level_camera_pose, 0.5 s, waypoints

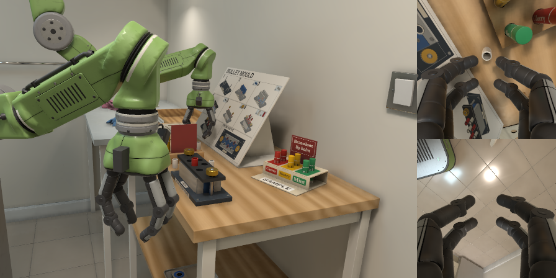R -98 272 481, 0 100 0, 94 0 -33, 28, tips 18 -22 147, 18 22 147, -18 22 147, -18 -22 147. L -19 293 1145, 0 100 0, -100 0 7, 22, tips 18 19 147, 18 -19 147, -18 -19 147, -18 19 146. Base. Camera 346, 1 26 96, 100 -4 0
R476568370500600500594500467028t500500500i500500500m500500500r500500500 L495573536500600500400500507022t500500500i500500500m500500500r500500500 B500500500

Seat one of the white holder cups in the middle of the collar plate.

Ri500501500 L495577537500600499400500507023t500500499r500499500
